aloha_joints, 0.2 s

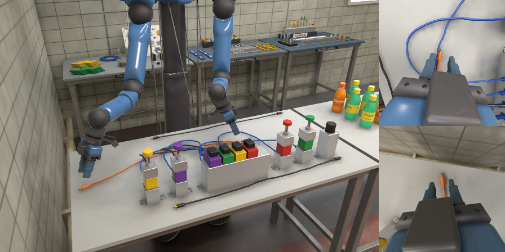R joints 34 24 74 -15 -79 37, 527 -585 935, 13 -40 -91, -95 -32 0, 34. L joints -29 7 98 -26 -110 97, 451 112 935, 11 41 -91, 97 -25 0, 34. Torso joints 779. Base. Camera 1564 -520 1629, -83 30 -47, 35 94 -2
[-0.512, 0.124, 1.716, -0.452, -1.923, 1.694, 0.36, 0.592, 0.426, 1.294, -0.263, -1.377, 0.654, 0.36, 0.779, 0.000, 0.000, 0.000]

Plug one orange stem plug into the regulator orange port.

[-0.510, 0.124, 1.694, -0.446, -1.911, 1.720, 0.36, 0.588, 0.420, 1.276, -0.272, -1.348, 0.675, 0.36, 0.779, 0.000, 0.000, 0.000]
